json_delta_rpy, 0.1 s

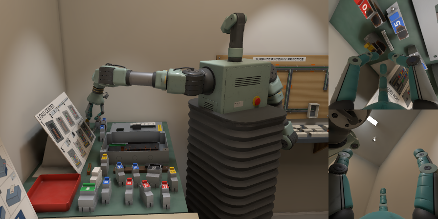R 204 -202 345, -1 15 99, 90 -43 8, 142, tips 0 -82 147, 71 41 147, -71 41 147. L 589 514 104, 18 21 -96, -44 -86 -27, 25, tips 0 21 147, 18 -10 146, -18 -11 146. Base. Camera -942 892 604, 84 -46 -29, -48 -88 1

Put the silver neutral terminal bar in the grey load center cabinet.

{}
